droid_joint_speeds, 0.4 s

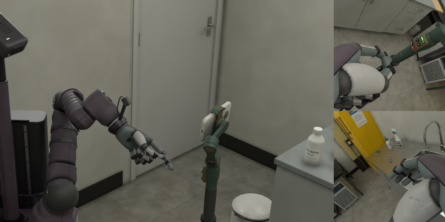R joints -43 -23 0 101 -10 51 68, 401 -63 1467, 9 87 -49, 99 -13 -6, 114, tips 15 -24 137, 21 109 141, 4 109 141, -13 110 136, -28 111 118. L joints 16 -62 7 137 -53 64 150, 222 485 1322, 85 32 -42, 50 -74 45, 0, tips 35 -89 106, 30 -117 140, 5 -32 67, -9 -29 61, -21 -30 56. Torso joints 526. Camera 1632 471 2157, -91 4 -42, 2 100 4

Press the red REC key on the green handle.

[0.00, 0.00, 0.00, 0.00, 0.00, 0.00, 0.00, 0.00, 0.000, 0.000, 0.000, 0.000, 0.000, 0.000, 0.000, 0.000, 0.000, 0.000, 0.000, 0.000, 0.000, 0.000, 0.000, -0.03, -0.11, 0.16, 0.04, 0.12, 0.14, 0.02, 1.00, 0.000, 0.000, 0.000, 0.000, 0.000, 0.000, 0.000, 0.000, 0.000, 0.000, 0.000, 0.000, 0.000, 0.000, 0.000, -0.001]
